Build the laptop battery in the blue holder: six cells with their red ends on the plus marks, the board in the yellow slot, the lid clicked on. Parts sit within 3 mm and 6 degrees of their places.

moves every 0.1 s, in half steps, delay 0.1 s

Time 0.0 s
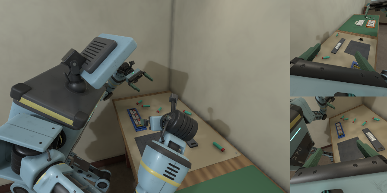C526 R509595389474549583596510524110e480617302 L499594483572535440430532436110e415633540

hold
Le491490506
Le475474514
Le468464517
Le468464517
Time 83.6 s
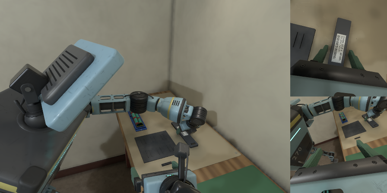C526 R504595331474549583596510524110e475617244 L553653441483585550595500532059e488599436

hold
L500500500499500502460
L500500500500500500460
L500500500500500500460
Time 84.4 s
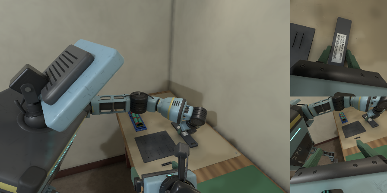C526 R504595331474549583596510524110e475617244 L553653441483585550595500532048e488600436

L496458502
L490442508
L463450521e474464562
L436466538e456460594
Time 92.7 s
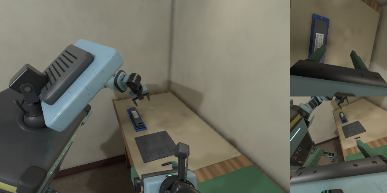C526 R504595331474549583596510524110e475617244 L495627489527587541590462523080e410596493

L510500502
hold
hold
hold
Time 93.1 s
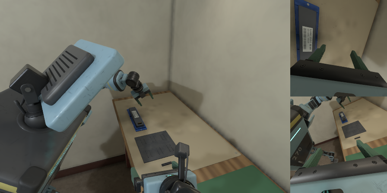C526 R504595331474549583596510524110e475618244 L500627490538586533586454523080e407598493

hold
hold
hold
hold
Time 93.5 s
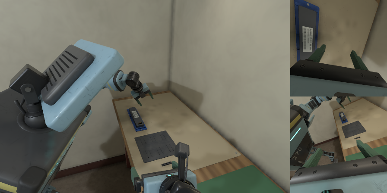C526 R504595331474549583596510524110e475618244 L500627490538586533586454523080e407598493

hold
hold
hold
hold
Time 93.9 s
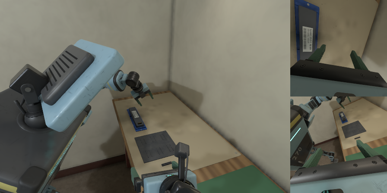C526 R504595331474549583596510524110e475618244 L500627490538586533586454523080e407598493

done
